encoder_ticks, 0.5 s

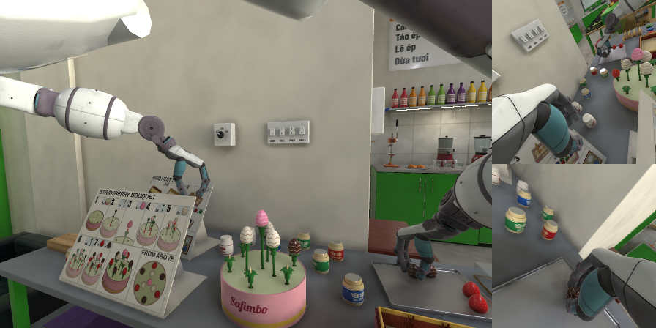R joints 85 50 -98 52 125 -34 -49, 842 -496 31, 2 0 -100, 86 51 2, 23, tips 22 35 153, 34 76 154, 9 80 154. L joints 112 54 -111 103 88 -38 6, 718 188 247, 0 0 -100, -71 70 0, 30, tips 21 -33 153, 34 -84 155, 9 -84 155. Torso joints 536. Base. Camera 34 -296 417, 92 37 -9, 37 -93 -2
3020,2614,929,2640,3474,1659,1485,23,22,35,153,34,76,154,9,80,154,3325,2661,790,3221,3049,1612,2114,30,21,-33,153,34,-84,155,9,-84,155,536,0,0,2048

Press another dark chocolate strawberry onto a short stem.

3091,2659,890,2742,3392,1663,1615,8,22,46,150,33,71,153,8,76,153,3324,2662,790,3222,3049,1612,2114,31,21,-33,153,34,-83,155,9,-83,155,537,0,0,2048
